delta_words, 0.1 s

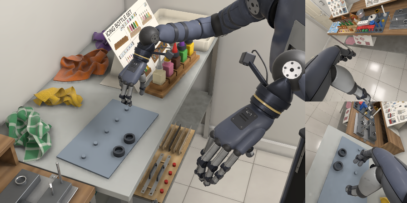R -65 830 1089, 0 100 1, -62 1 -79, 59, tips 15 10 124, 23 83 125, 7 84 125, -10 40 66, -22 39 59. L 144 560 523, 0 100 0, 90 0 44, 96, tips 15 12 123, 21 -106 124, 4 -106 125, -13 -107 122, -28 -104 102. Camera 997, 0 62 79, 100 0 0

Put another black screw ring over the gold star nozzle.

R left 16 down 33 near 36 ccw 2 open 1t500500500i500500500m500500500r500500500l500500500 L right 0 tipaway 0
